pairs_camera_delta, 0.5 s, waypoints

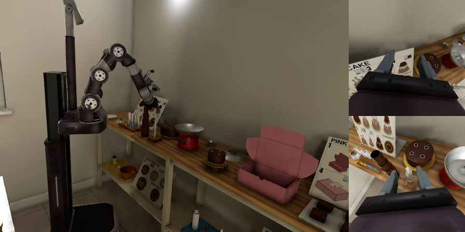R -142 -48 1473, 18 44 88, 96 12 -25, 50. L -141 -234 1818, 75 60 29, 18 23 -96, 62. Base. Camera 543, 7 -97 -23

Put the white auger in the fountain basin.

R: position x=+6 y=+48 z=+53 | L: position x=+0 y=+0 z=+0 | base forward=+0 left=+0 turn_left=+0.0
